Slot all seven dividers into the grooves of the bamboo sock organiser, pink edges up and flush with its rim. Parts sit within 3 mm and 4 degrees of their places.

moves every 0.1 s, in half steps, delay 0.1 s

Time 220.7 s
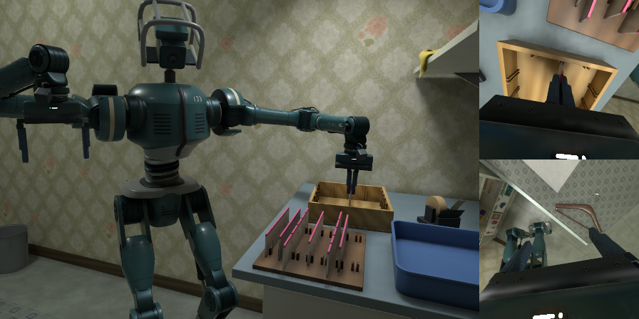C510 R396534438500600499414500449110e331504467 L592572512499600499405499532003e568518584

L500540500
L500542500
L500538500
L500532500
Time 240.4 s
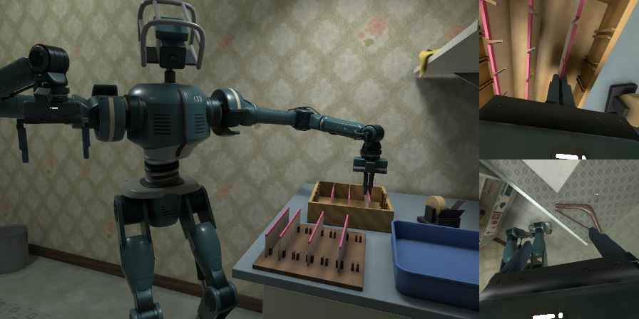C510 R396534438500600499414500449110e331504467 L617581539500600498595499468003e565517595

L500524500
L500516500
hold
hold
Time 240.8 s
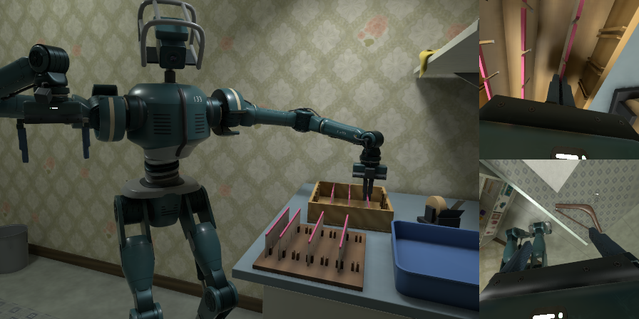C510 R396534438500600499414500449110e331504467 L617585539500600498595499468003e565519594

L498502501
hold
L500502500500500500527
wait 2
L500500500
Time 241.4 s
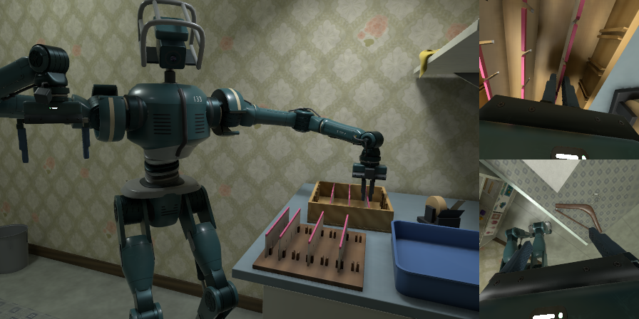C510 R396534438500600499414500449110e331504467 L617586539500600498595499468017e565519594

hold
hold
L500496500
L500480500
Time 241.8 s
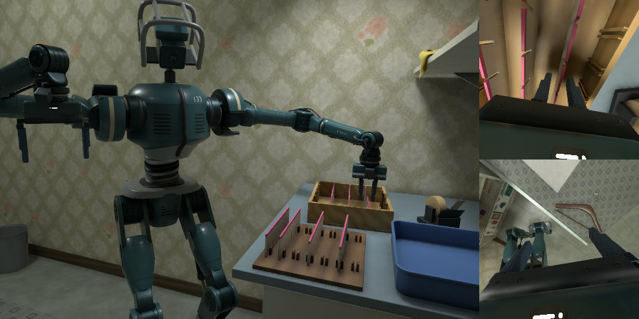C510 R396534438500600499414500449110e331504467 L616586539500600498595499468030e565519594

L499458498
L493436494500502500500
L483424486500508500500
L462438473500530500500
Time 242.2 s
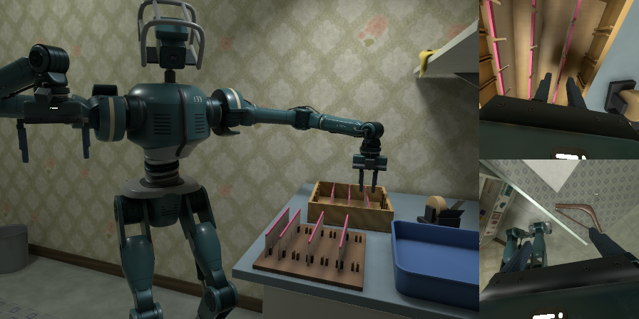C510 R396534438500600499414500449110e331504467 L615575538500600498594499467030e565517595

L443456459501554502500
L436476454501566502500e503494497
L438490453501570502500e503494492
L440498457501570502500
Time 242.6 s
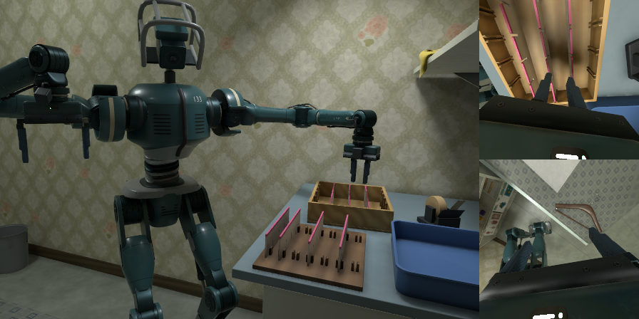C510 R396534438500600499414500449110e331504467 L605567531500600498578499437030e565515596

L440502457501570502500
L440502457498568501500
L439500455498570501500
L440500457501570502500
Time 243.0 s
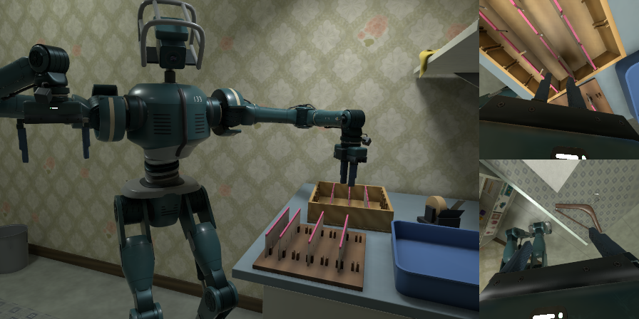C510 R396534438500600499414500449110e331504467 L590567520499600499529499404030e566515593

L440500457501570502500
L440500457499568503500
L440498457499570503500
L440500457501570502500
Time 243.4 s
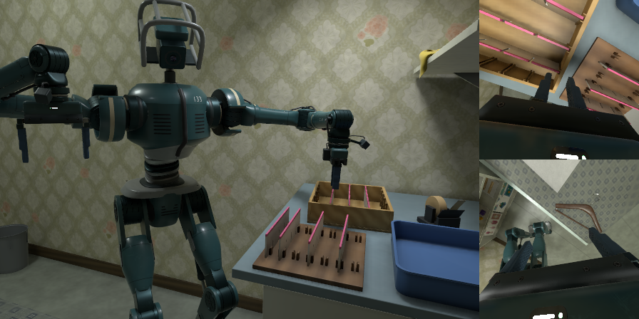C510 R396534438500600499414500449110e331504467 L576567510498600499476499403030e568517586

L440500457500570500500e506504458
L441500456498568501500e504504455
L441498456499568503500e503504453
L440500457501570502500
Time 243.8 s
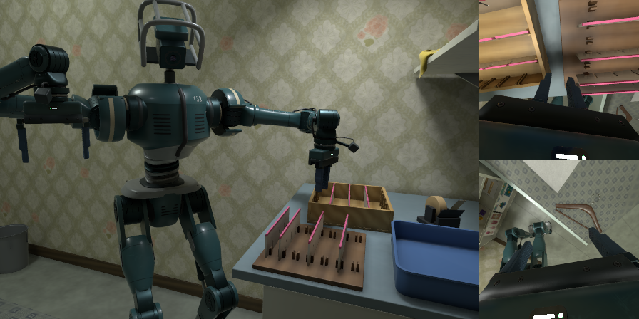C510 R396534438500600499414500449110e331504467 L563566501499600500430499428030e569519577

L439500455500570500500
L440500457500568500500
L440500458501570502500
L440500457499570503500
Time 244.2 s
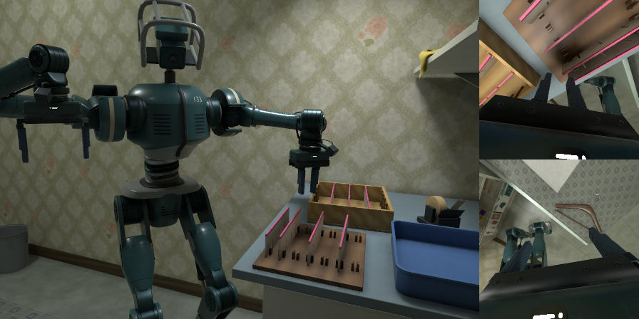C510 R396534438500600499414500449110e331504467 L550566491499600501404500473030e569520565

L439500455499570503500
L442500458500566500500
L448498462500556500500
L455498467500538500500
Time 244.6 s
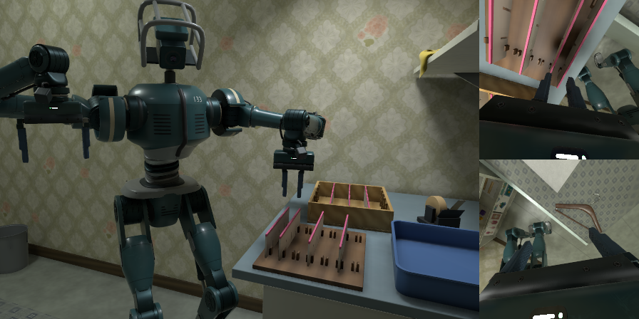C510 R396534438500600499414500449110e331504467 L537566482500600502403499524030e566522552

L465500474498522501500
L481502486
L494500496500502500500
L500500500
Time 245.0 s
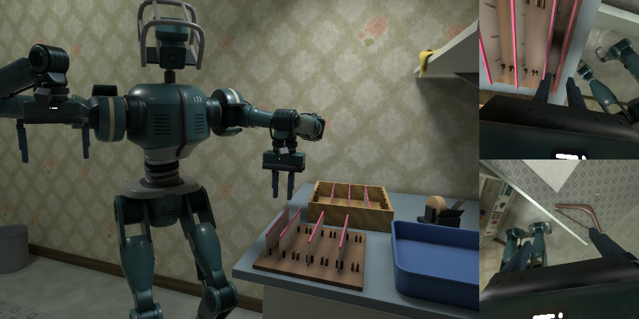C510 R396534438500600499414500449110e331504467 L531566478500600501407499538030e564522544

hold
L500504500
L500524500498500501500
L499546498496500502500
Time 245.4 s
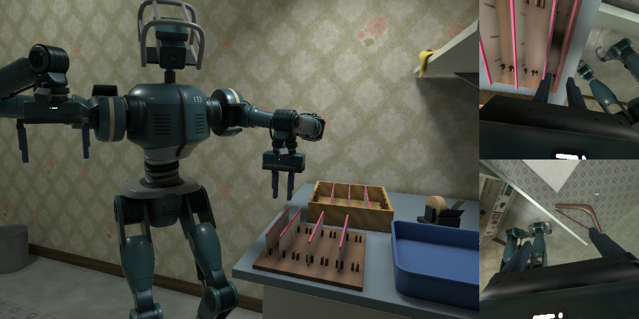C510 R396534438500600499414500449110e331504467 L531567478500600501407500538030e564522544

L499562498
L500566500
L500558500
L500542500
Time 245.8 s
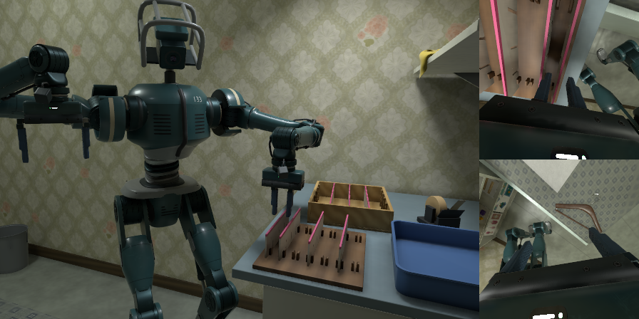C510 R396534438500600499414500449110e331504467 L531580478499600500407499538030e563527546

L500522500498500501500
hold
hold
hold
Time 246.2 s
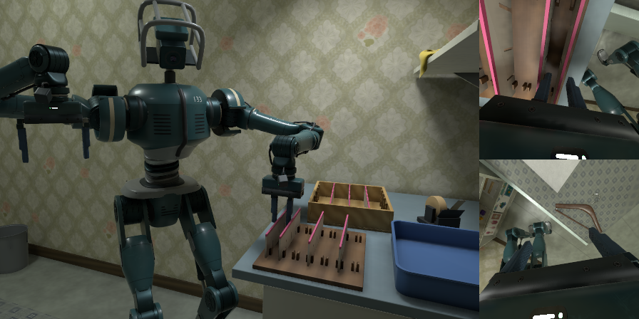C510 R396534438500600499414500449110e331504467 L531584477499600499407499538030e563530546

L500500500500500500470
hold
hold
hold
hold
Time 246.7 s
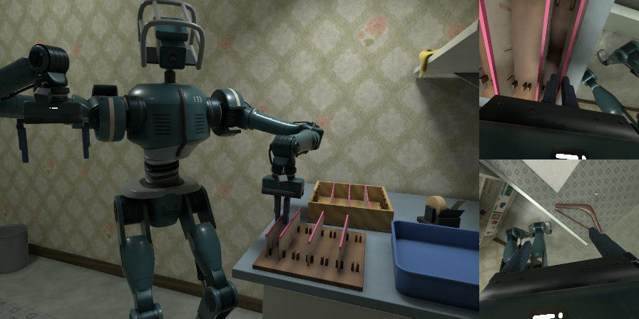C510 R396534438500600499414500449110e331504467 L531584477499600499407499538007e563530546

hold
L500490500
L500476500
L500456500
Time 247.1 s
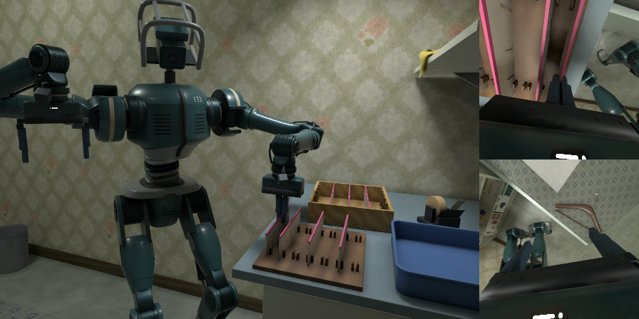C510 R396534438500600499414500449110e331504467 L531584477499600499407499538003e563530546

L500434500
L505418507e509456500
L515412520500498500500e514452516
L533426540500488500500e516468541
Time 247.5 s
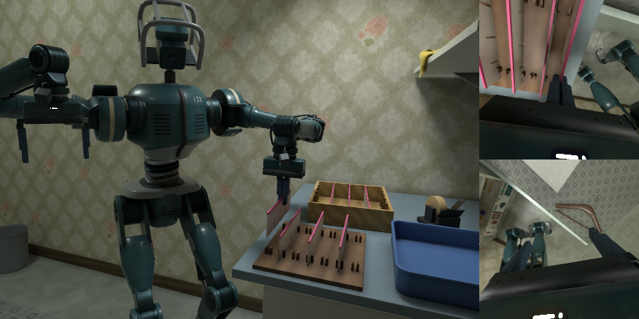C510 R396534438500600499414500449110e331504467 L532568479499600499407500538003e564523546

L552456564500474500500e520480570
L565482583503462501500
L569494588503456501500
L569498588500452500500
